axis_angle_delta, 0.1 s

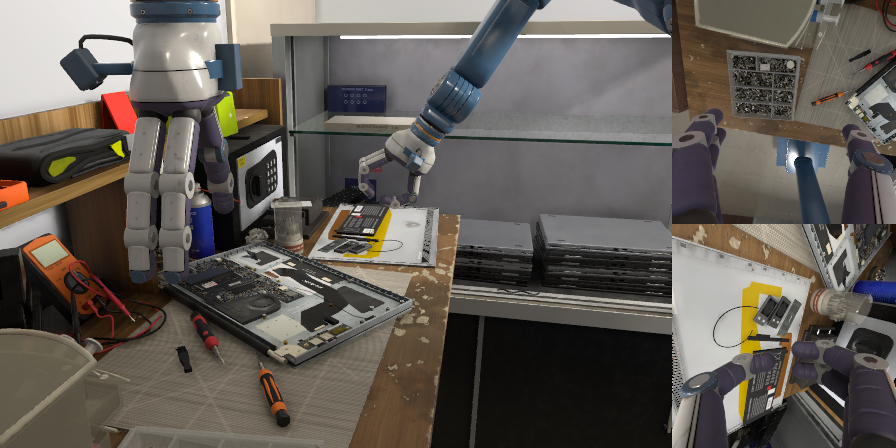R 545 -423 846, 58 -7 -81, 81 16 56, 15, tips 0 -17 130, 12 15 130, -12 15 130. L 659 225 1010, 0 0 -100, 0 -100 0, 126, tips 0 75 145, 12 -74 147, -12 -74 147. Camera 508 638 1153, 10 -94 -32, -99 -10 -1

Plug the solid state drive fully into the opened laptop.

right position: -0.2 0.5 -0.3; rotation: -0.34 -0.01 0.94 5.3; gripper: 1.5; thumb: 0.0 0.0 0.0; index: 0.0 0.0 0.0; middle: 0.0 0.0 0.0
left rotation: -0.06 -1.00 0.00 0.1
